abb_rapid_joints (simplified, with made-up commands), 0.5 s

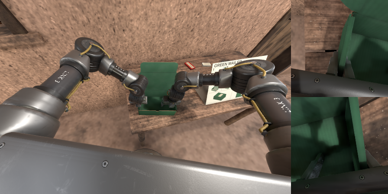R joints 84 15 -114 97 -61 -19 -18, 511 -103 15, 19 5 -98, 14 -99 -2, 80. L joints 88 7 -122 108 -67 -34 19, 495 108 34, 40 5 -91, 13 -99 0, 9. Torso joints 724. Base. Head 8 55. Camera 118 10 649, 57 8 -82, 14 -99 0
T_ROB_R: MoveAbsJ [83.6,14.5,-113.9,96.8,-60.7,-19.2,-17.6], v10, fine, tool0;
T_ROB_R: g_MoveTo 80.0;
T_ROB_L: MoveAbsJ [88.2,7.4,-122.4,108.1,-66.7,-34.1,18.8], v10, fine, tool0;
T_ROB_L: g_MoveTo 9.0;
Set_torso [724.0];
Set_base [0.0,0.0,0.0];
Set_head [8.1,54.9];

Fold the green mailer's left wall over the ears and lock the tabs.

T_ROB_R: MoveAbsJ [82.9,13.1,-115.0,94.9,-61.3,-19.5,-18.1], v20, fine, tool0;
T_ROB_R: g_MoveTo 80.2;
T_ROB_L: MoveAbsJ [85.8,7.1,-123.6,105.5,-64.8,-36.6,16.7], v30, fine, tool0;
T_ROB_L: g_MoveTo 24.4;
Set_torso [722.3];
Set_head [7.9,54.9];
